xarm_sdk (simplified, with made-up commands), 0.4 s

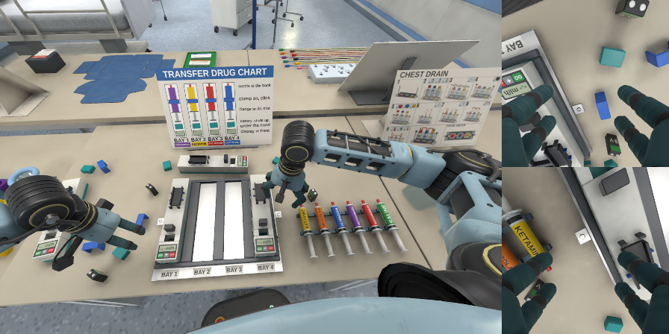R 383 -177 103, 1 1 -100, 58 81 1, 64, tips 19 -40 131, 19 40 131, -19 40 131, -19 -40 131. L 364 260 111, 9 -5 -99, 48 88 0, 64, tips 19 40 131, 19 -40 131, -19 -40 131, -19 40 131. Base. Camera 126 -17 611, 59 -14 -79, -24 -97 0
right.set_servo_cartesian([383.4, -177.4, 102.6, 179.5, 0.1, 144.3])
right.set_gripper_position(490)
right.move_thumb(18.5, -40.3, 130.6)
right.move_index(18.6, 40.3, 131.1)
right.move_middle(-18.6, 40.3, 131.2)
right.move_ring(-18.6, -40.2, 131.0)
left.set_servo_cartesian([364.5, 260.5, 111.4, 179.8, 5.9, 151.2])
left.set_gripper_position(486)
left.move_thumb(18.5, 40.0, 130.9)
left.move_index(18.6, -40.0, 130.9)
left.move_middle(-18.6, -40.1, 130.9)
left.move_ring(-18.6, 40.1, 131.0)
base.move(0.0, 0.0, 0.0)

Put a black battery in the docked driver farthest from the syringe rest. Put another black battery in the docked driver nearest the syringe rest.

right.set_servo_cartesian([389.5, -234.0, 102.4, 179.7, 0.0, 124.6])
right.set_gripper_position(493)
right.move_thumb(18.5, -40.9, 130.6)
right.move_index(18.6, 41.2, 131.1)
right.move_middle(-18.6, 41.2, 131.2)
right.move_ring(-18.6, -41.0, 131.0)
left.set_servo_cartesian([320.2, 341.7, 93.7, 179.9, 8.7, 138.6])
left.set_gripper_position(488)
left.move_thumb(18.5, 40.8, 130.9)
left.move_index(18.6, -40.4, 130.9)
left.move_middle(-18.6, -40.4, 130.9)
left.move_ring(-18.6, 40.7, 131.0)
base.move(-0.1, 0.0, 0.0)
